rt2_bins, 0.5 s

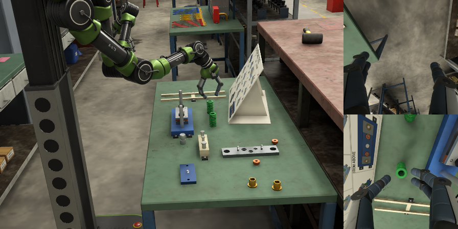R 566 230 104, 0 0 -100, -97 -26 0, 43, tips 0 -31 146, 12 30 147, -12 30 146. L 100 619 254, -6 15 -99, -91 39 12, 126, tips 0 75 145, 12 -74 147, -12 -74 147. Base. Camera 452 -1563 822, -4 91 -41, 100 1 -6

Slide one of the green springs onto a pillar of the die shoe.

0 126 132 114 128 128 128 167 128 128 128 128 128 128 128 128 128 128 128 128 128 128 128 0 128 128 128 128 128 128 128 128 128 128 128 128
